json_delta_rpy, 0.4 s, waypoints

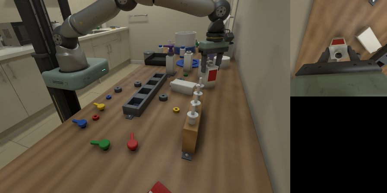R 741 99 91, 0 0 -100, -81 -58 0, 57. Base. Camera 727 -604 330, -36 80 -49, 93 37 -7

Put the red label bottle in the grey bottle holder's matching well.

{"arm": {"position": {"x": -0.2, "y": 0.4, "z": -6.0}, "rotation": {"roll": 0.0, "pitch": -0.1, "yaw": -0.2}, "grip": 0.44}, "base": {"forward": 0.0, "left": -0.2, "turn_left": 0.0}}
